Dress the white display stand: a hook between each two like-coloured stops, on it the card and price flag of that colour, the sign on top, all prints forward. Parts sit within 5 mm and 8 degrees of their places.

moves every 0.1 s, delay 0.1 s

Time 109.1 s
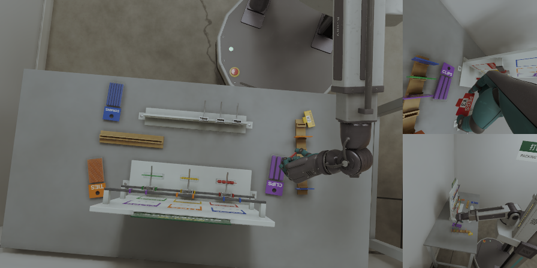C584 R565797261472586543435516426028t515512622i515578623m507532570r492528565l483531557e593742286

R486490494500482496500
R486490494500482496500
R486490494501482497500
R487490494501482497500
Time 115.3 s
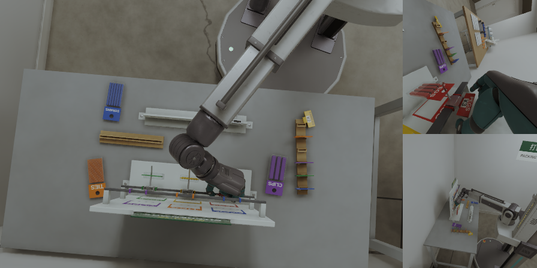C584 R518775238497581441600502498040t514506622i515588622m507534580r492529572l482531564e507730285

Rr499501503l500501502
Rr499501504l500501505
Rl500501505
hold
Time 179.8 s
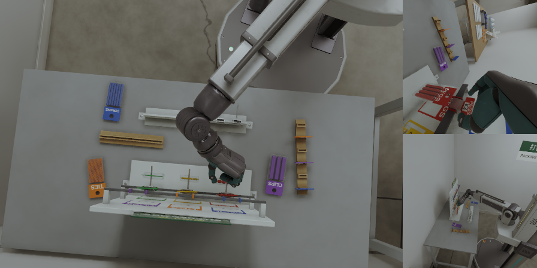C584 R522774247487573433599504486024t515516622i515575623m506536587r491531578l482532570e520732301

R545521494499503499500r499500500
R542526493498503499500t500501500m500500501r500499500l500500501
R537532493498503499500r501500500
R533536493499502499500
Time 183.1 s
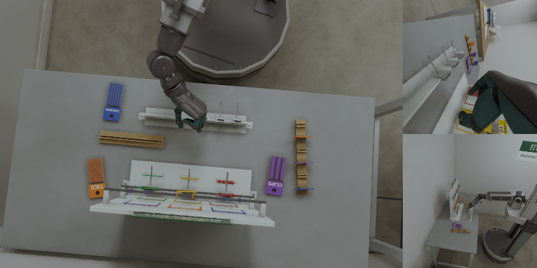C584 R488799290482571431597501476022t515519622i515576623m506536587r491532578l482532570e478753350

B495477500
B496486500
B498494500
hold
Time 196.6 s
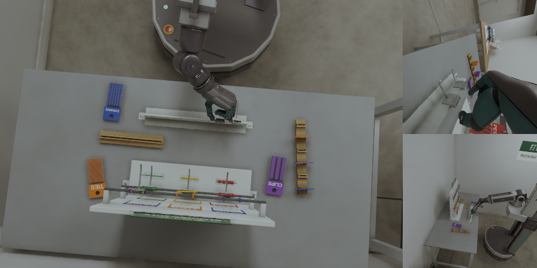C584 R516808296494575434600500491021t515520622i515576623m507536586r491531578l482532570e495759350

R499512499
R498513499t500502500i500495500
R499511499t500505500i500492500
R499509500t500505500i500491500
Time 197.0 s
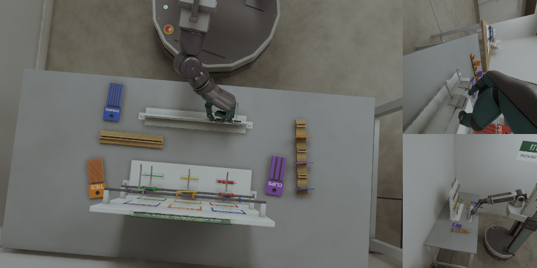C584 R516814295494575434600500491019t515521622i515573623m507536586r491531578l482532570e495764350

R499505500t500504500i500492499
Rt500504500i501494499
Rt500504500
Rt501504499i500499500r500500499
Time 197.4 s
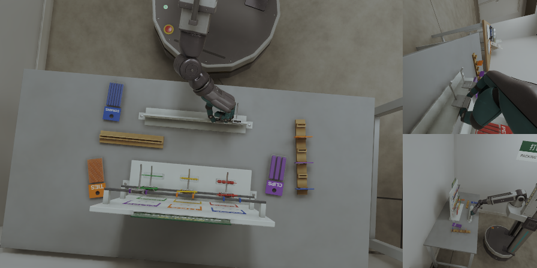C584 R516816295494575434600500491011t515525622i516565622m507536586r491531578l482532570e495765350

Rt501509497i500493499m500499498r500499497l501500498
Rt502514495i502487497m500498496r500499496l501499496
Ri502485497m500498496r500499496l502499496
R499495500t502515496i503484496m500498496r500499496l502499496
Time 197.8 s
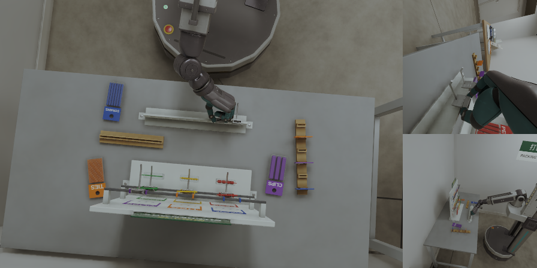C584 R516816295494575434600500491008t515527621i516564623m507535583r491530576l482532567e495765350

R499489500i502484496m500498496r500499496l501500496
R499485500m500499496r500499496l501499496
R499481499m500499496r500499496l501499496
R498475496t501516495i502486496m500499496r500499496l501500496
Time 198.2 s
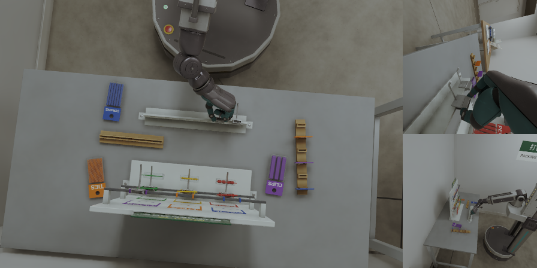C584 R516812296494575434600500492007t515527622i516563622m507533579r492529572l483531563e495761350

R496470492m500499496r500499496
R492463486501500499500m500499496r500499496
R489457480t502516495m500500496r500500496l500500498
R488456476
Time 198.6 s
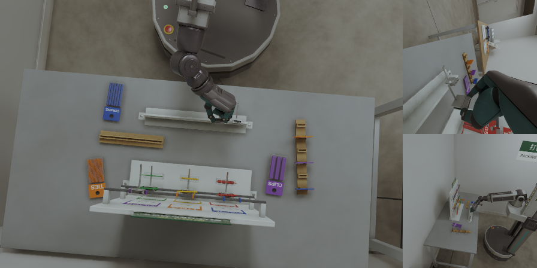C584 R513796291495576435600499492006t514527622i516563622m507532574r492528568l484531558e493746345

R488456475
R487457474500500500500m500500498r500500497
R487457474501500500500
R487457474
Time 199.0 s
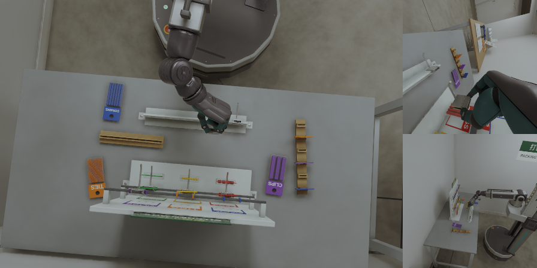C584 R508776280495576436600500492006t515527622i516564622m507532571r492528565l484531556e488730334

R487457473
R487458473501501499500
R487458473
R487458473
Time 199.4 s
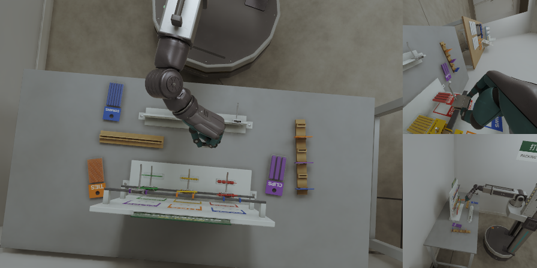C584 R503757269495578437600499491006t515527622i516564622m507532571r492528565l484531556e483715322

R487458473501500500500
R486458473
R486458472
R486459472501500500500
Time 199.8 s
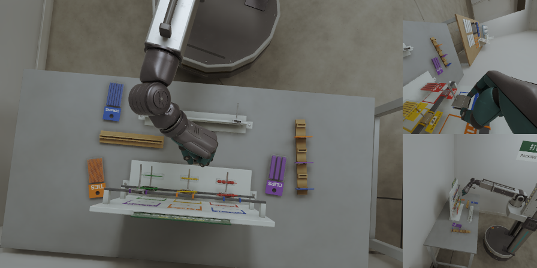C584 R497738257495578438600499491006t515527622i516564622m507532571r492528565l484531556e478698310

R487461472
R488467472501501500500
R489475474
R492490480
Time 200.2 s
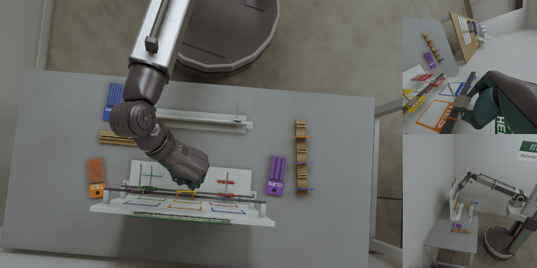C584 R492722245495580440600500490006t515527622i516564622m507532571r492528565l484531556e473685296

R495501487
R497504494
hold
hold
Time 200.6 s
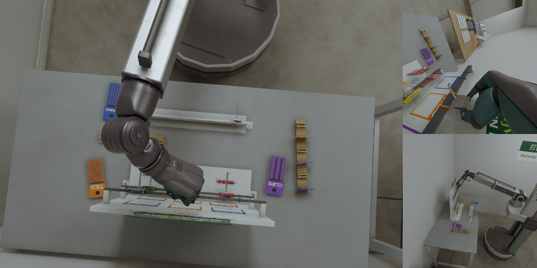C584 R491722240494580440600500490006t515527622i516564622m507532571r492528565l484531556e472685293

hold
hold
hold
R500501500501500500500
R500503500502499500500
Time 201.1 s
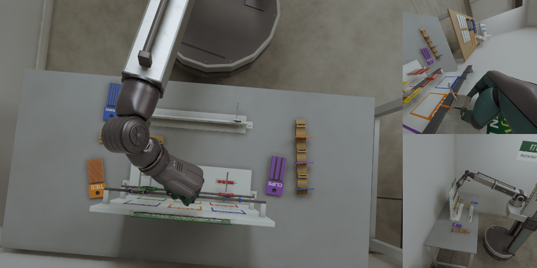C584 R491722240494580440600500490006t515527622i516564622m507532571r492528565l484531556e472686293

R500505500502499500500
R499506500502500500500
R499505500
R499504500
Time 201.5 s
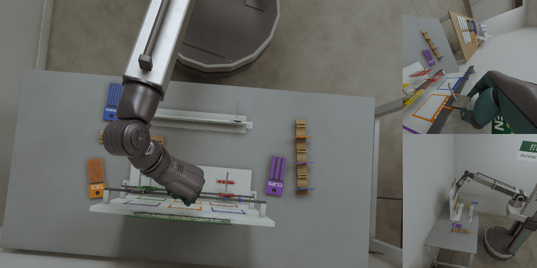C584 R491724240495581442600500491006t515527622i516564622m507532571r492528565l484531556e472687292

R499503500
hold
hold
R499499499
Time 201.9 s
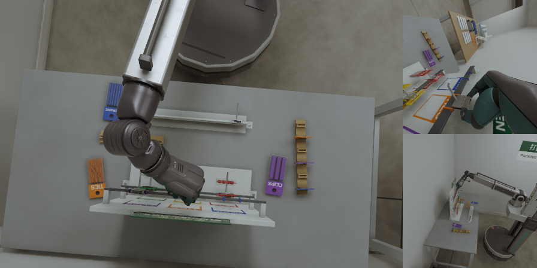C584 R491724240495581442600500491006t514527622i516564622m507532571r492528565l484531556e472687292

R499496499
R499493499
R499492500
R499494500
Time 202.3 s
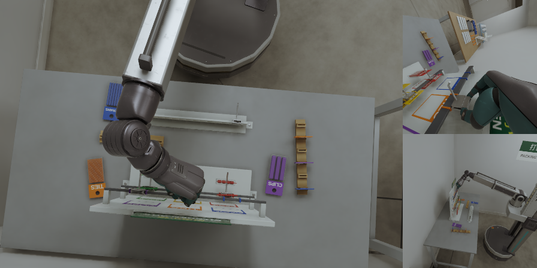C584 R491722240495582442600500491006t515527622i516564622m507532571r492528565l484531556e472685292

hold
hold
hold
R498502500499500500500
R498504500
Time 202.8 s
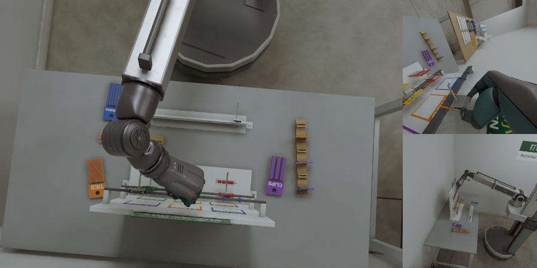C584 R491722240495581442600500491006t515527622i516564622m507532571r492528565l484531556e472685292

R498506500
R499506500
R499505500
R499504500
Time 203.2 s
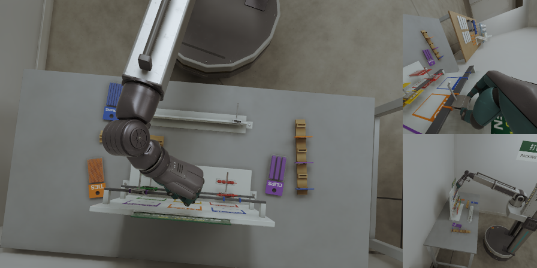C584 R491724240495581442600500491006t515527622i516564622m507532571r492528565l484531556e472687292

hold
hold
hold
R499504500500500499500
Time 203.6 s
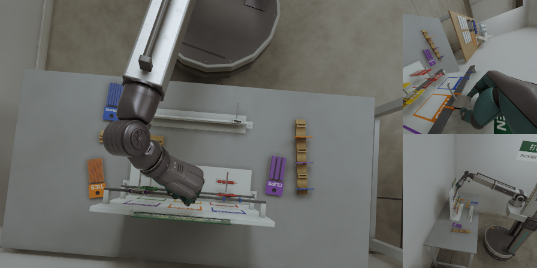C584 R491725240495581442600500491006t515527622i516564622m507532571r492528565l484531556e472688292

R499509499501500499500t502512497i502489498
R499511499502500499500t501504499i501496499r500500499
R499510499502500499500t500499500i500500499r500500501
Rr499500500
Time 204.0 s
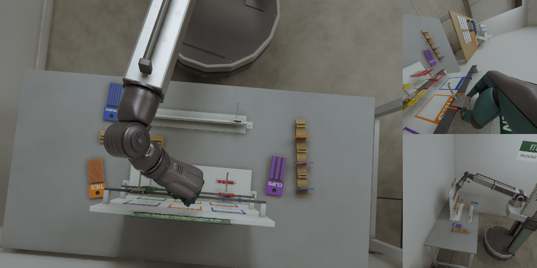C584 R491729240496582443600499491007t515526622i516564623m507532570r492528565l484531556e472691291

Rt500499500i500501500r500500499
R499501500i500501500r500500499
Rt500497500i500503500
R499500500t500493500i499508500m500500503r500500503l500500502
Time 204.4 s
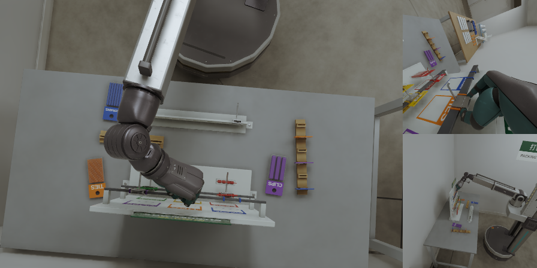C584 R491730240496582443600499491009t514525622i516566623m507532570r492528565l484531556e472692291

Ri500511500m500501507l499500508
Ri500511499m500500509r499502507l499500507
Rt501500500i500504500m499503510r499502506l499501509
Ri500499500m499502508r500501504
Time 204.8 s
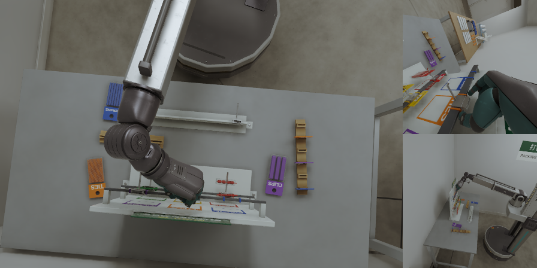C584 R491730240496582443600499491022t514518622i515577622m507533578r492529571l482530563e472692291

Rm500501504r500501503l500501505
R499499501m500501503r500501503
R499494504l500501502
R499489508r500501502l500501502
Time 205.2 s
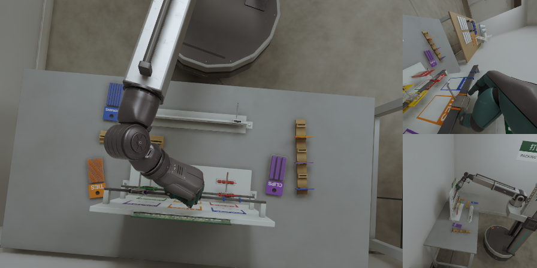C584 R491729240496582443600499491021t515519622i515576623m506535585r492531577l482531568e472691292

R499487515m500502502l500501502
R499489523
R500502533499501500500m500501501
R502518540498501500500
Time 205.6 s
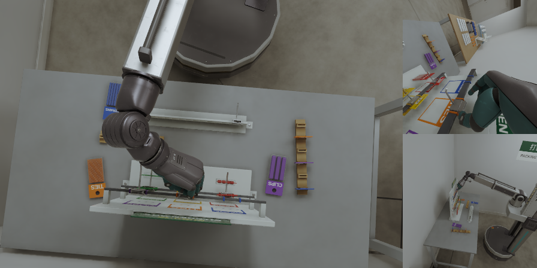C584 R491725248496582443600499490022t515519622i515575623m506536587r492531578l482532570e472689302

R506530540498500501500
R511536536498500501500
R516539531498500500500
R519541527
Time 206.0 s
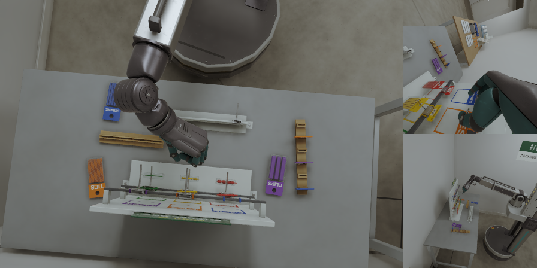C584 R495739265494580440599499490022t515519622i515575623m506536587r492531578l482532570e478703320

R521542524499500500500
R522543523498500500500
R522543521
R523543520499499500500
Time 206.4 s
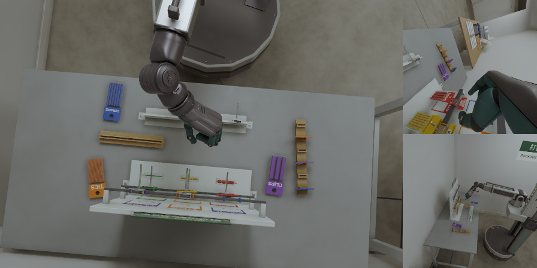C584 R505758275494578438599499490022t515519622i515575623m506536587r492531578l482532570e487719332

R523543520499499500500
R523543520499499500500
R523544519499500500500
R523544519499500500500
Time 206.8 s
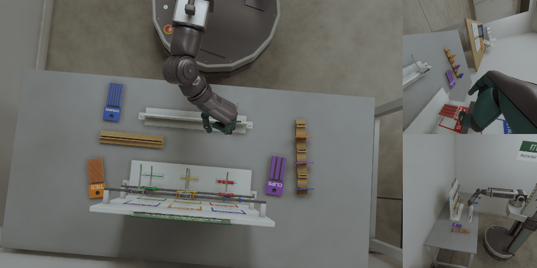C584 R516777284495577436600499491022t515519622i515575623m506536587r492531578l482532570e496735341

R522544518499499500500
R522544517499499500500
R519542515
R515538512500500500500
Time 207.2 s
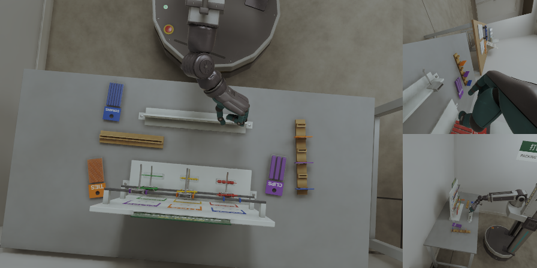C584 R526797292495575434600499491022t515519622i515575623m506536587r492531578l482532570e504751348

R508529507
R503519503
R500509501
hold
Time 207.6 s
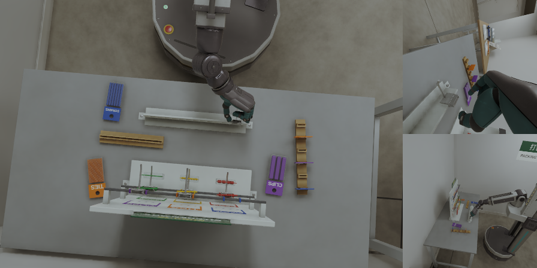C584 R529808294494575434600499491022t515519622i515575623m506536587r492531578l482532570e506758350

hold
R498504499500499501500
R498510499
R498513499
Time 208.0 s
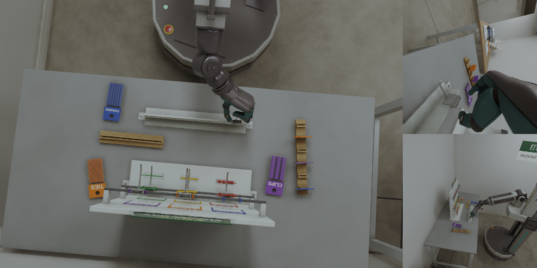C584 R529810294494575434600500492022t515519622i515575623m506536587r492531578l482532570e506760349

R498513500t500501500
R499511500t500505500i500497500
R499508500
R499505499t500504500
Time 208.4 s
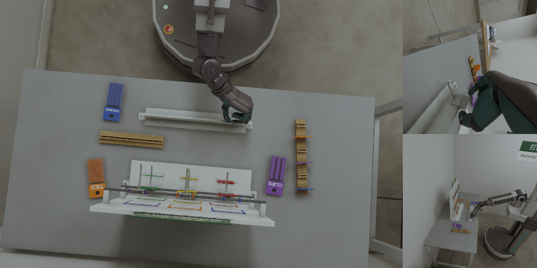C584 R529815294494575434600500492018t515522622i516574623m506536587r492531578l482532570e506764349

Rt500504500i499498500
Rt501504500i500497500
R499500500t501504500
Rt501504500
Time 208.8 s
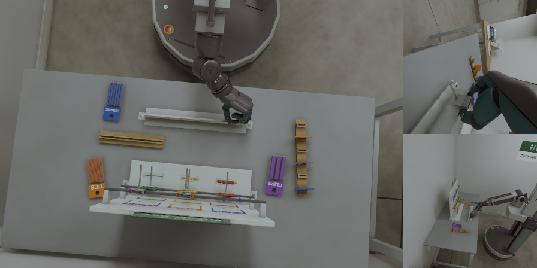C584 R529816294494575434600500492013t514526622i515571623m506536587r492531578l482532570e506764349

Rt501505500i500497500
Rt501505500
Rt501505500
Rt501503499r500500499
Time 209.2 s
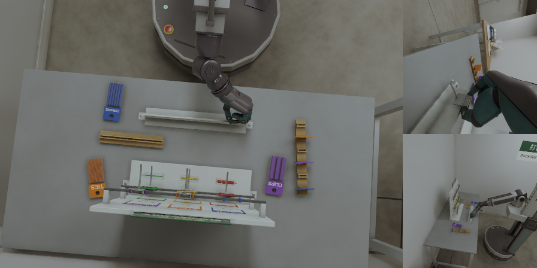C584 R529816294494575434600500492009t514529622i515570623m506536587r492531578l482532570e506764349

Rt502508497i501493499m500499497r500499497l501500498
R499499500i501492499m500498496r500499496l502499496
Rt502506498i501494499m500498496r500499496
Rt501506498i501494499m500498496r500499496l501499496
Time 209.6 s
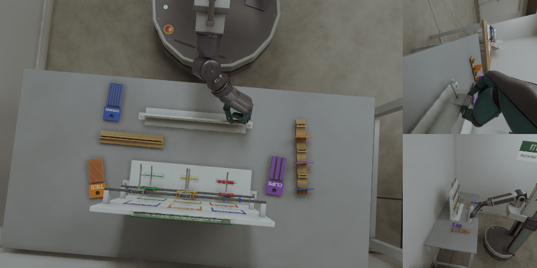C584 R529815294494575434600500492007t514531622i515569623m506536584r492531576l482532568e506764349

Rm500498496r500499496l501499496
Rm500499496r500499496l501499496
R499497500m500499496r500499496l501500497
R499492500m500499496r500499496
R499486500
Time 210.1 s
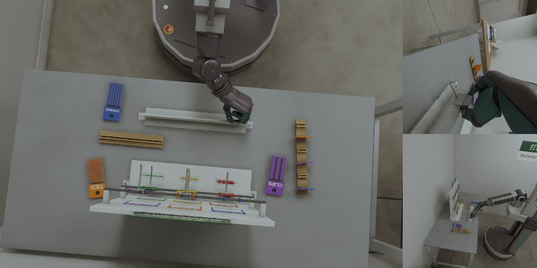C584 R529815294494575434600500492005t515531622i516569623m506533578r492529570l483530561e506763349

R499482499m500500497r500500497l500500499
R499478497
R498473495t501508498i501492499m500500498r500500497
R497466489t501509498i501490499m500500497r500500496l501500499
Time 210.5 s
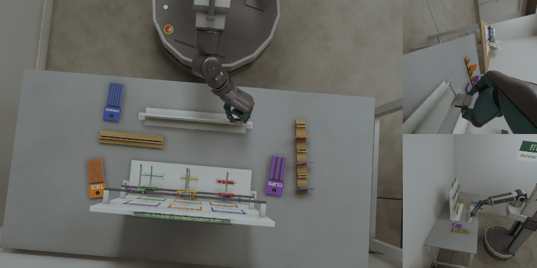C584 R529806294494575434600500492005t515531622i516569623m507533575r492529568l483531560e506755349

R495459482t501511497i501489498m500500497l501500498
R494456477500500499500t501512496i501487497m500500497r500500496
R493456475t501513495i501486497
R493457474501500499500t502514495i502485497
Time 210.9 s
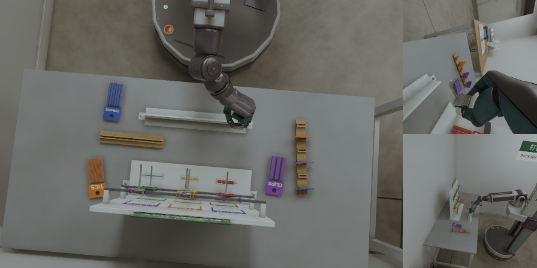C584 R527788286495575435600500492005t515531622i515568623m507533571r492529565l483531557e504740341

R493457473i502486497m500500499
R493456473
R493457473500500500500
R493457473501500500500
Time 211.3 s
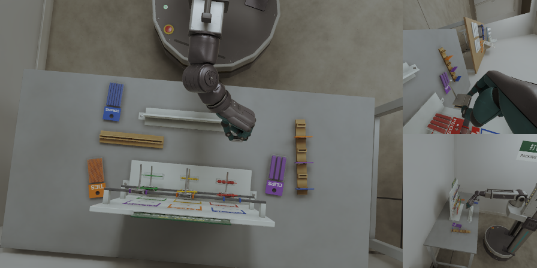C584 R525768274495576436600500492004t515531622i516568623m507533570r492529565l483530557e501724329

R493457472
R493457472
R493458472500501500500
R493458472501501500500
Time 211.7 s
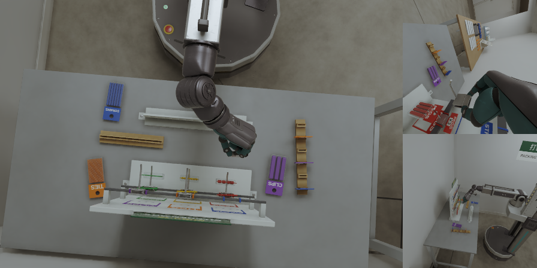C584 R522749262495577437600500492004t515531622i516568623m507533570r492529565l483531557e499708317

R493458472
R493458471501500499500
R493459471
R493464471501500500500
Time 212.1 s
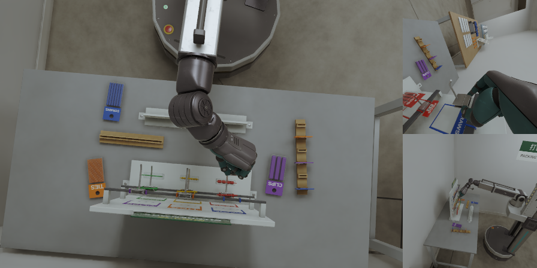C584 R519730250495579439600500491004t515531622i516568623m507533570r492529565l483531557e497692303

R493471472
R495484477
R497497485500501500500
R498504492
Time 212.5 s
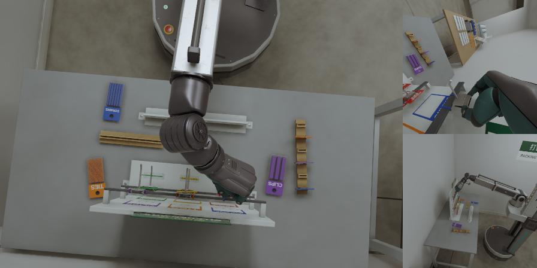C584 R517720239495580440600500491004t515531622i515568623m507533570r492529565l483530557e495685292

hold
hold
Rt500511497i501488498l500501500
Rt500507498i501493499
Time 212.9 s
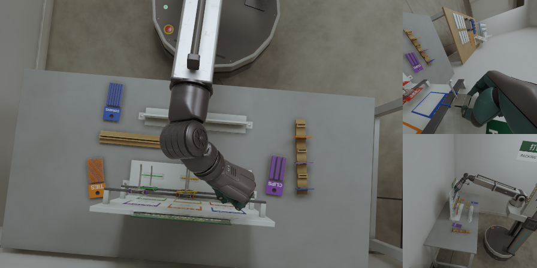C584 R517722238494580440600500490004t515531622i515568623m507533570r492529565l483531557e495685292

Rt500505499i501494499m500500501l501500501
R498499501m500500502r499501500l501500503
Rm500500503
Rt501507498r499500500
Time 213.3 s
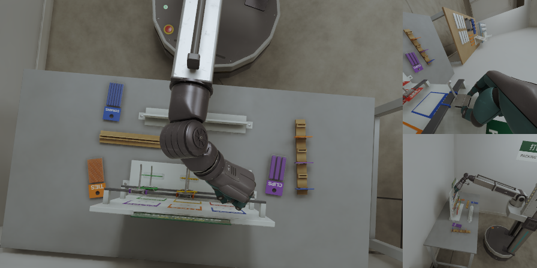C584 R517721238494580440600500490006t514530622i516568623m507533572r492529565l483531558e495685292

hold
hold
R499500500501500500500
R499501499502500500500
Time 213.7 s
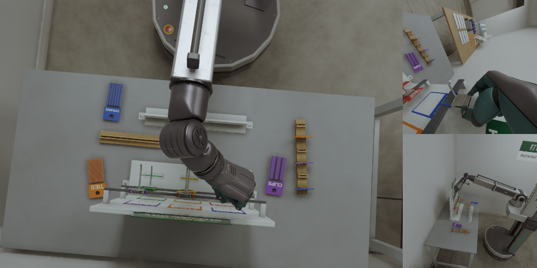C584 R517721238494580440600500490005t514530622i516568623m507533573r492529566l483531558e495685292

R499502499502500499500
R500502499502500499500
R500502500503501500500
R499502500503501500500
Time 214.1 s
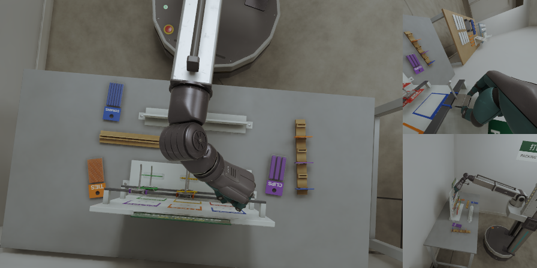C584 R517722238495582442600500490005t514530622i516568623m507533573r492529566l483531558e495685290

R499503500
R499505500
R499505500
R498503500
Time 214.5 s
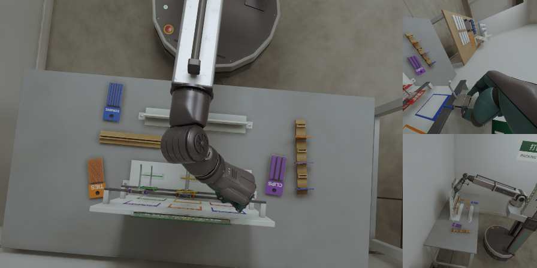C584 R518724238494583444599500490005t514530622i516568623m507533573r492529566l483531558e495687290

R498501500
hold
R499500500
hold
R499500500
R499504500501500500500
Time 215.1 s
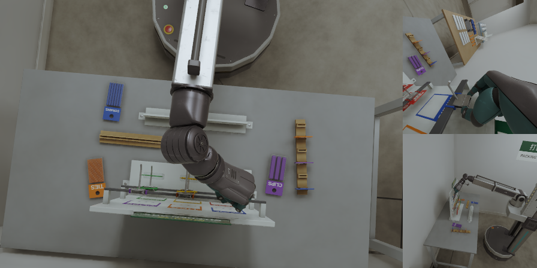C584 R517725238494583444599500490005t514530622i516568623m507533573r492529566l483531558e495687290

R499508499502500500500t501505499i500496500r500500499
R498510499502500500500t500502500i500499500r500500499l500500501
R498509499502501500500t500499500i500500499r500500499l500500499
R499505500r499500500l500500499
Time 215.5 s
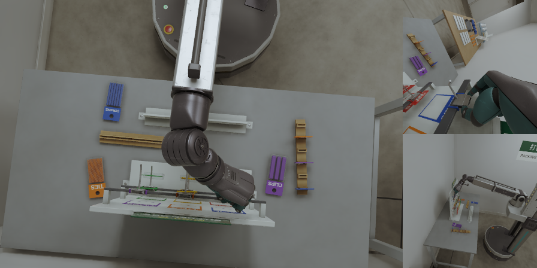C584 R517729237494584446599501490006t514530622i515570623m507533573r492529566l483531558e495690288

R499501500t500499500i500501500r499500500l501500500
Rt500499500r500500501
Rt500497500i500504500r501500500l500500501
Rt500491500i500508500m500501503r500500503l500500504
